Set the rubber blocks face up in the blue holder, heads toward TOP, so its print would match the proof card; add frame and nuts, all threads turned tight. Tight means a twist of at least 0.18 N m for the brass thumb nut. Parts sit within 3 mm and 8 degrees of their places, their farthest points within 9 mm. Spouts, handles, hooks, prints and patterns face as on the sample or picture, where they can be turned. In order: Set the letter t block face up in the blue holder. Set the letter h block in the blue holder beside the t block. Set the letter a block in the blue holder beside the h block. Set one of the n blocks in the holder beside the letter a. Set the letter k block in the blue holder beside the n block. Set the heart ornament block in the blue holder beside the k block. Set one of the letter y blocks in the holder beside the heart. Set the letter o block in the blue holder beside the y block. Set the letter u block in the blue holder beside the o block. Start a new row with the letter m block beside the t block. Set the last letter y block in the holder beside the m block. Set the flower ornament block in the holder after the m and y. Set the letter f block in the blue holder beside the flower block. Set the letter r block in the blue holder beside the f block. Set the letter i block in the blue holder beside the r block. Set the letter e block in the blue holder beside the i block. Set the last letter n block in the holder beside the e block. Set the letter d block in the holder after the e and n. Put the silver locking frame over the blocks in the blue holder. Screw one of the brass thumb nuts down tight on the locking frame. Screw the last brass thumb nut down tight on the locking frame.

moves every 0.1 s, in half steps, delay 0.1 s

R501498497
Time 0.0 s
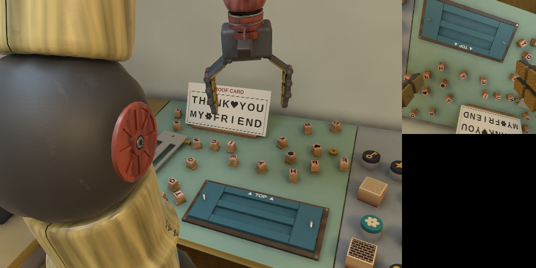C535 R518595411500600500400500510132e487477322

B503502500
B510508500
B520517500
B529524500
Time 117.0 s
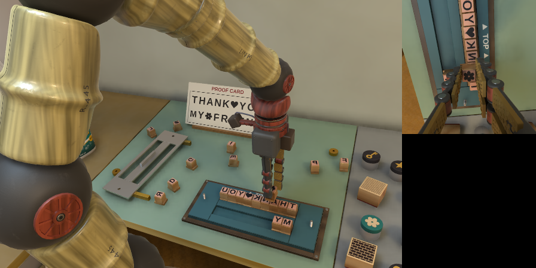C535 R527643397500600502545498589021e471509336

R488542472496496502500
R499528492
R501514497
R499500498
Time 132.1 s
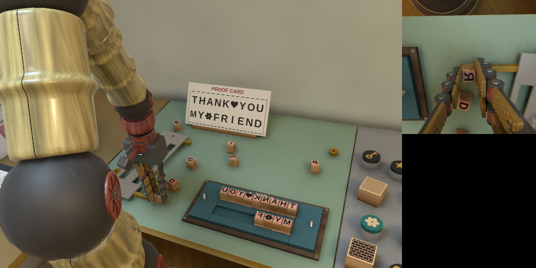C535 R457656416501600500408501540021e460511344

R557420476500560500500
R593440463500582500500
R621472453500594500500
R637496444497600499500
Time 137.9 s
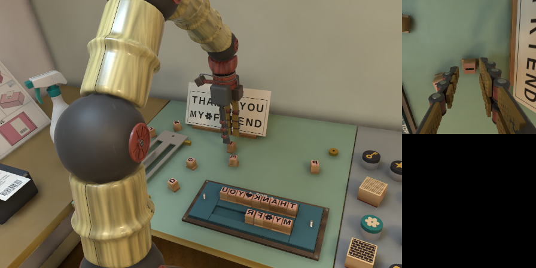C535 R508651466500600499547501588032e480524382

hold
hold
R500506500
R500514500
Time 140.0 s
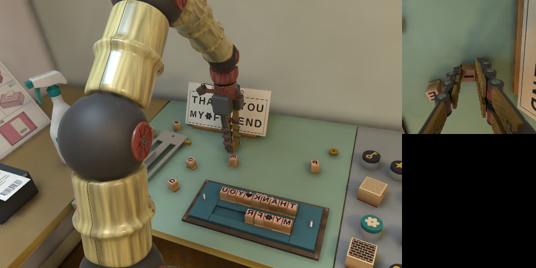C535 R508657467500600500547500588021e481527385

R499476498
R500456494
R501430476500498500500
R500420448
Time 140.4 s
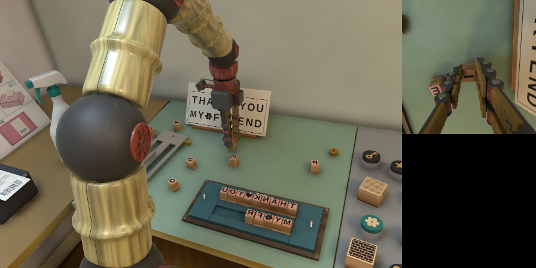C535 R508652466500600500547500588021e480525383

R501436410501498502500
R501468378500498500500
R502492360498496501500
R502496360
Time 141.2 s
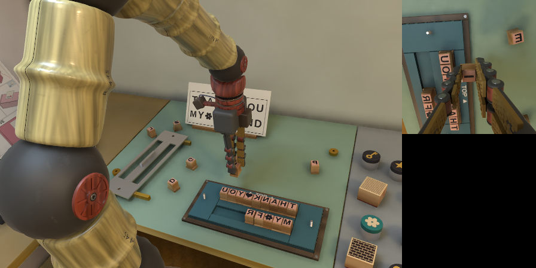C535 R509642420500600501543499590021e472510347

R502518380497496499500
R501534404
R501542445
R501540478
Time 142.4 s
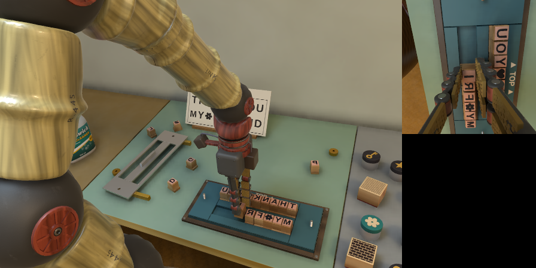C535 R509652397500600500542500591021e467509335

R502508495
R502508495
R500510496
R501510497
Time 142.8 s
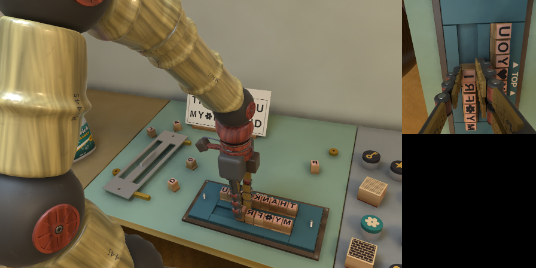C535 R510654396500600500542500591021e468510336

R501508497
R501504497
hold
hold
R499500498500500500511
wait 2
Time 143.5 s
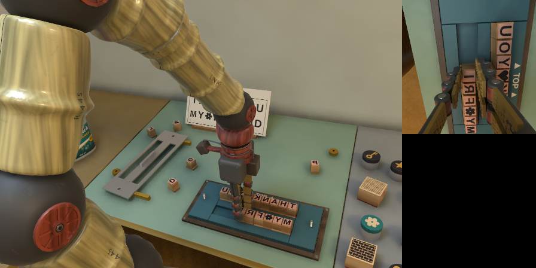C535 R510656396500600500542500591021e469510337

hold
hold
hold
hold
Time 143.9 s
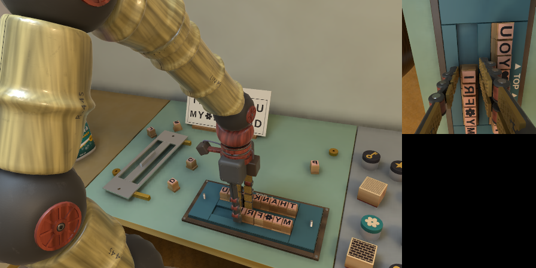C535 R510656396500600500542500591032e469510338

hold
R501488497
R499470498500498500500
R500452515500482500500
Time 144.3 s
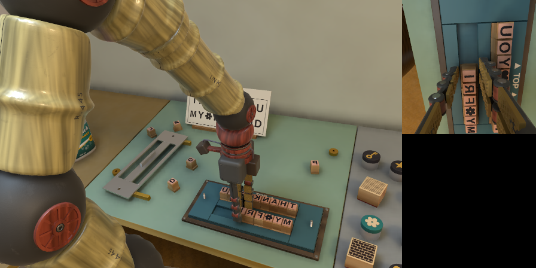C535 R510655396500600500542500591032e469510337

R499444544500456500500
R499454576500432500500
R499474600500416500500
R499490616501406502500
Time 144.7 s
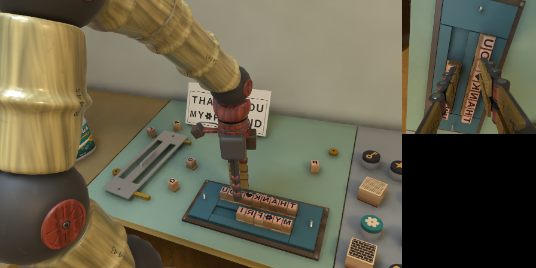C535 R509646406501600500509500600032e468509337

R498498620501400502500
R498500618501396502500
R497498616503396501500
R497502607503398501500
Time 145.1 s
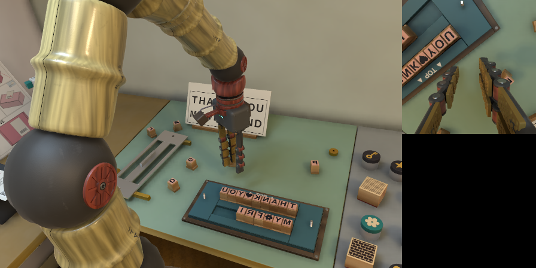C535 R509645431500600499444501583032e474512353

R499512591503404501500
R499522565502418499500
R500526537503436501500
R499522513503458501500
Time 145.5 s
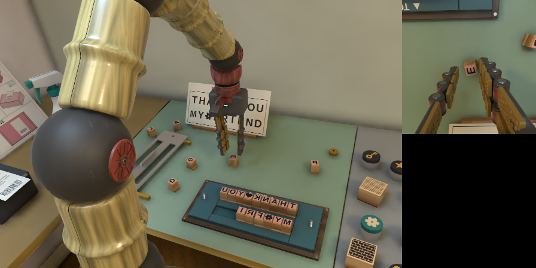C535 R509649448500600499406501534032e478517368

hold
R500500496502496499500
hold
R499498498
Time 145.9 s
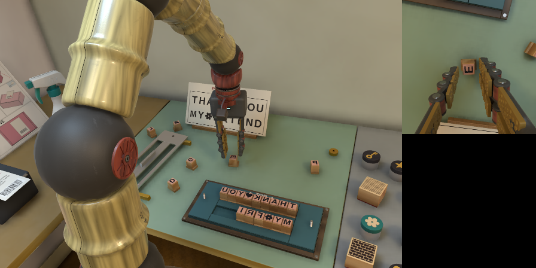C535 R509651448500600500402500522032e479518370

hold
R500506500
R501512497500498500500
R500520496
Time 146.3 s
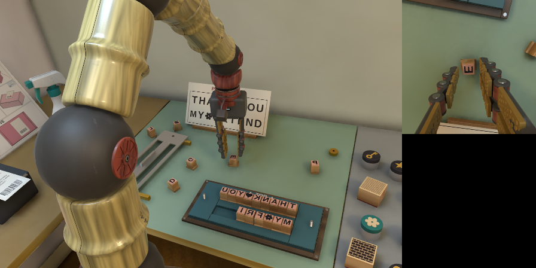C535 R509652449500600500402500522032e479519371

R498520496
R499520498
R500514500
R501508497
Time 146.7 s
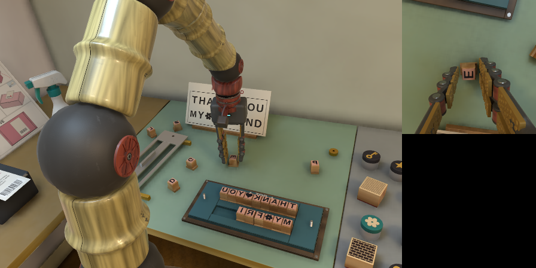C535 R509656449500600500402500521032e480520373

hold
hold
hold
hold
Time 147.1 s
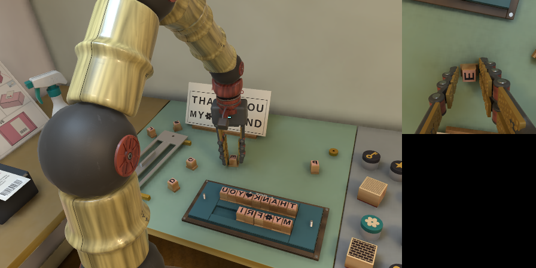C535 R509657448500600500402500521032e480521373

R500496500500500500486
hold
R499498498
hold
hold
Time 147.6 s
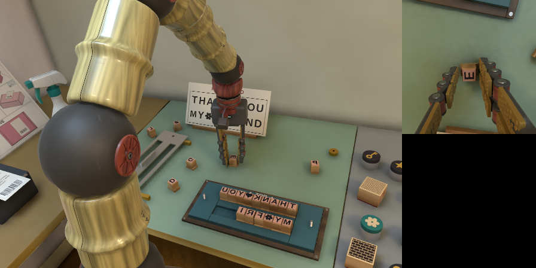C535 R509657449500600500402500521032e480521373

R499496498
hold
hold
R499484498500502500500
R499464498500506500500
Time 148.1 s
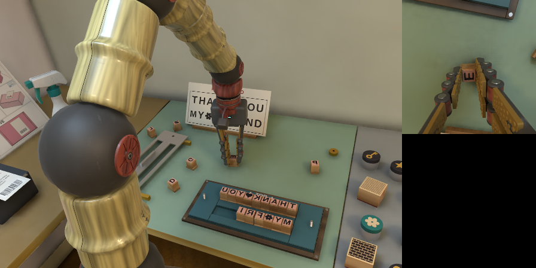C535 R509657448500600500402500521021e480521373

R500440489502526499500
R497424471500554500500
R494430440500582500500
R491456406500598500500
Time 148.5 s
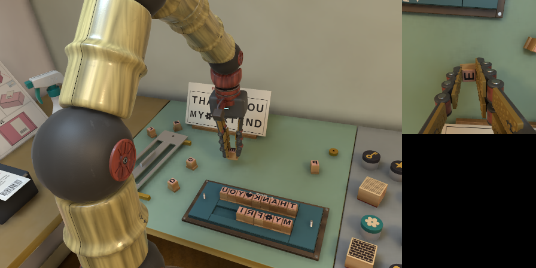C535 R509648446500600500408500538021e477517367

R487482382498610501500
R487494375498616501500
R487498377498616501500
R487500377498612501500
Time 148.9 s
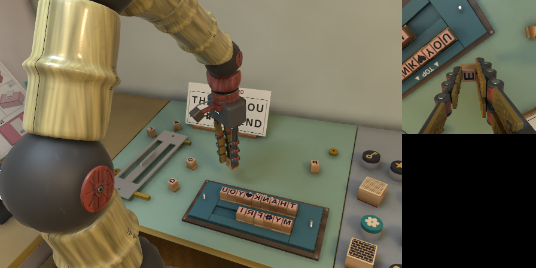C535 R506642426500600501456499590021e472510349

R488508384498604501500
R489524401498592501500
R493538431497568499500
R497544467497536499500
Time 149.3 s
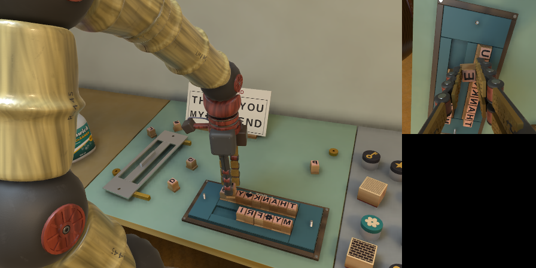C535 R504644403500600501527499596021e465508333

R501534491
R501518497
hold
hold
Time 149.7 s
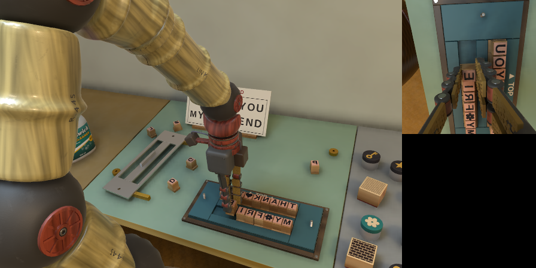C535 R504652399500600500542500591021e466509335

hold
R501502497
R505506496
R505508496
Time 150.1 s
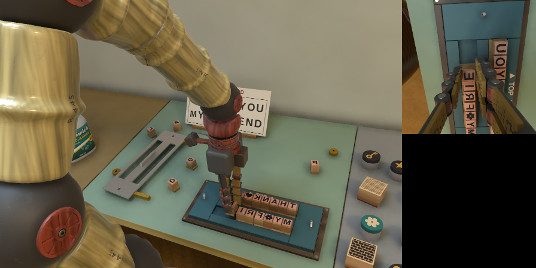C535 R504652399500600500541500591021e466509335

R504506494
R502508495
R500510496
R501510497
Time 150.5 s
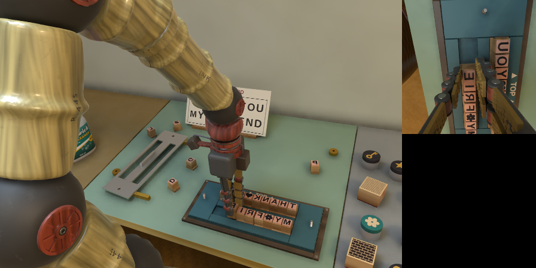C535 R505654398500600500541500591021e467510336

R501508497
R501504497
hold
hold
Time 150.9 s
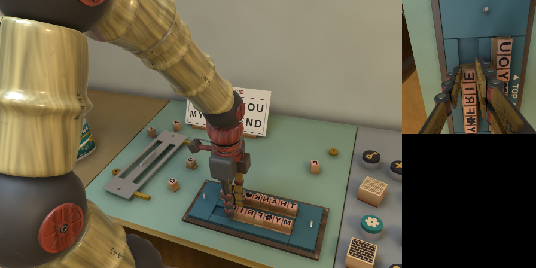C535 R505656398500600500541500591021e468510337

R499500498500500500511
hold
hold
hold
hold
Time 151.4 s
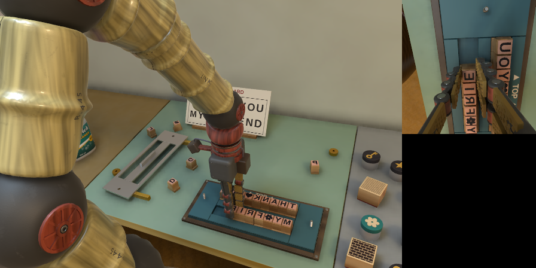C535 R505656398500600500541500591025e468510337

hold
R499484498
R500464500500502500500
R492448523500506500500
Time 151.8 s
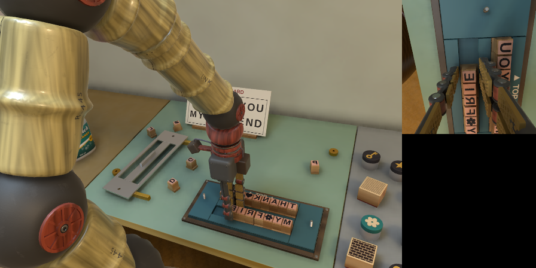C535 R505655398500600500541500591032e468510337

R475446560500512500500
R462458601500518500500
R452478624500522500500
R450492634501526502500
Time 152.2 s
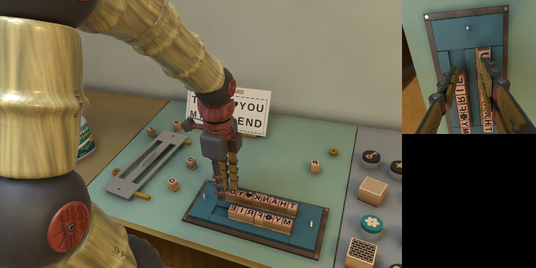C535 R500646409501600500548500588032e467509337

R446498635501526502500
R446498634503528501500
R446498634503530501500
R448498635503532501500
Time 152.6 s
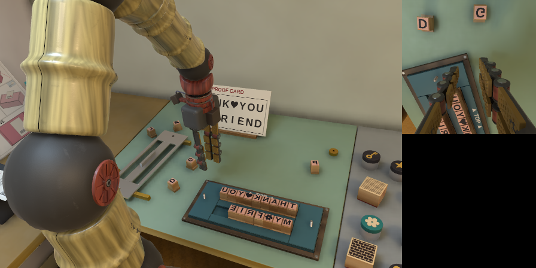C535 R490645436501600499563501578032e469512356

R448498635503530501500
R448500635503530501500
R446498635504530500500
R448498635503530501500
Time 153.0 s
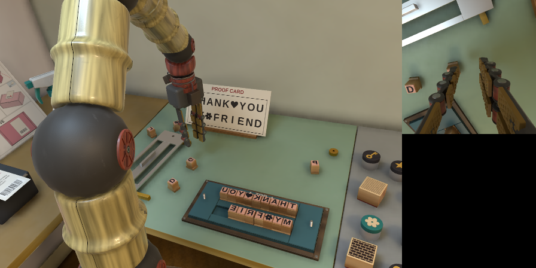C535 R479645463501600499578500563032e468519376

R449498636503530501500
R453502630503528501500
R455510619504526500500
R466518590504524500500
